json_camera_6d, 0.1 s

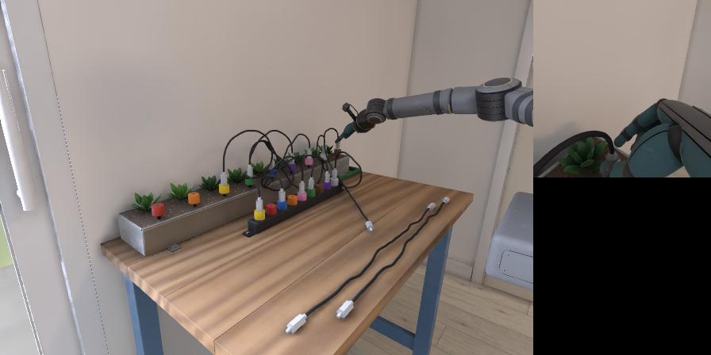R 269 -141 1181, -61 57 55, 46 -31 83, 11, tips 13 23 104, 13 56 105, 5 36 62. Base. Camera 354, -1 -95 -30
{"arm": {"position": [0.269, -0.141, 1.181], "rotation": [-0.646, -0.759, 0.078, 0.464, -0.309, 0.830], "gripper": 0.011, "thumb": [0.013, 0.023, 0.104], "index": [0.013, 0.056, 0.105], "middle": [0.005, 0.036, 0.062]}, "base": [0.000, 0.000, 0.000]}

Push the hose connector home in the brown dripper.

{"arm": {"position": [0.269, -0.144, 1.180], "rotation": [-0.649, -0.758, 0.074, 0.464, -0.316, 0.828], "gripper": 0.011, "thumb": [0.013, 0.022, 0.104], "index": [0.013, 0.056, 0.105], "middle": [0.005, 0.036, 0.062]}, "base": [0.000, 0.000, 0.000]}
